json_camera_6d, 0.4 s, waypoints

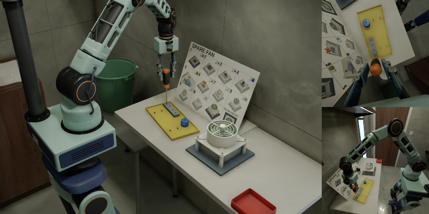R 26 -152 1678, 2 84 54, -90 25 -36, 46. Base. Camera 955, 0 -84 -54
{"arm": {"position": [0.026, -0.152, 1.678], "rotation": [0.433, 0.483, -0.761, -0.901, 0.248, -0.356], "gripper": 0.046}, "base": [0.000, 0.000, 0.000]}

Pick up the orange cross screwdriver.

{"arm": {"position": [0.025, -0.152, 1.678], "rotation": [0.435, 0.484, -0.759, -0.900, 0.249, -0.358], "gripper": 0.046}, "base": [0.000, 0.000, 0.000]}
